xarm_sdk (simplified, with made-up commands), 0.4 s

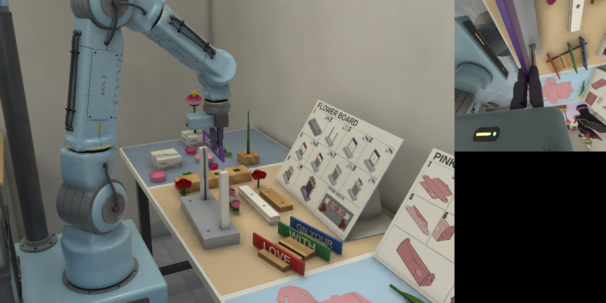R 397 110 246, 0 0 -100, 100 -9 0, 5. Base. Camera -44 -934 663, 38 85 -36, 91 -41 -1
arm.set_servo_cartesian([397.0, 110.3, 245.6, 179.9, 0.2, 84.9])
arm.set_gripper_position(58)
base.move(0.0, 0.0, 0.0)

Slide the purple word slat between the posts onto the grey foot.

arm.set_servo_cartesian([395.8, 110.9, 238.6, 179.9, 0.0, 85.0])
arm.set_gripper_position(2)
base.move(0.0, -0.1, 0.0)
